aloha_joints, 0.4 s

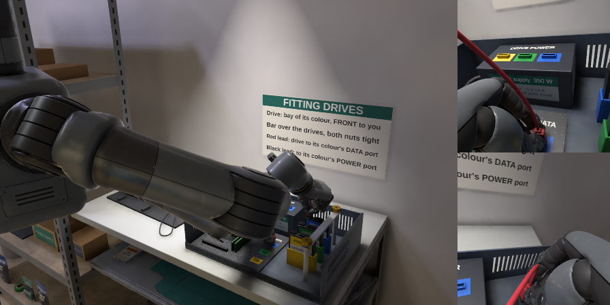R joints 53 51 -74 89 27 -43 100, 697 -134 131, 15 34 -93, 96 -29 5, 0, tips 16 43 121, 25 59 126, 6 45 121, -14 43 57. L joints 40 1 -66 62 -6 -81 138, 608 -71 36, 35 -25 -90, -57 -82 1, 0, tips 17 -43 122, 25 -60 127, 6 -41 119, -14 -43 56. Torso joints 713. Base. Camera 9 -790 636, 51 79 -34, 83 -55 -3
[0.707, 0.018, -1.158, 1.077, -0.104, -1.413, 2.400, 0.00, 0.017, -0.043, 0.122, 0.025, -0.060, 0.127, 0.006, -0.041, 0.119, -0.014, -0.043, 0.056, 0.932, 0.891, -1.298, 1.561, 0.478, -0.756, 1.738, 0.00, 0.016, 0.043, 0.121, 0.025, 0.059, 0.126, 0.006, 0.045, 0.121, -0.014, 0.043, 0.057, 0.713, 0.000, 0.000, 0.000]

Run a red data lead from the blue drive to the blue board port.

[0.687, 0.062, -1.143, 1.162, -0.114, -1.448, 2.373, 0.00, 0.017, -0.040, 0.122, 0.025, -0.063, 0.127, 0.006, -0.044, 0.119, -0.014, -0.043, 0.056, 0.945, 0.919, -1.290, 1.578, 0.514, -0.754, 1.710, 0.23, 0.017, 0.026, 0.124, 0.025, 0.066, 0.124, 0.006, 0.065, 0.124, -0.013, 0.040, 0.066, 0.713, 0.000, 0.000, 0.000]
